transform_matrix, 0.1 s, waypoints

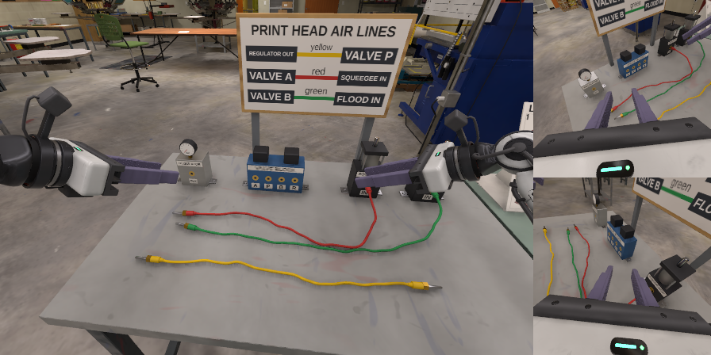R 636 -195 148, 48 66 -57, 81 -59 0, 44. L 535 244 210, 71 -41 -57, -50 -87 0, 45. Base. Camera 157 7 491, 80 6 -60, 7 -100 0
right matrix: 0.339 0.806 0.484 0.636 0.458 -0.591 0.664 -0.195 0.822 -0.004 -0.570 0.148; gripper: 0.044
left matrix: 0.495 -0.500 0.711 0.535 -0.286 -0.866 -0.410 0.244 0.820 0.000 -0.572 0.210; gripper: 0.045
base: 0.000 0.000 0.000

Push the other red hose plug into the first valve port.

right matrix: 0.339 0.805 0.486 0.635 0.457 -0.593 0.664 -0.196 0.823 -0.003 -0.569 0.149
left matrix: 0.498 -0.501 0.708 0.535 -0.289 -0.865 -0.409 0.244 0.818 0.000 -0.576 0.210
base: 0.000 0.000 0.124
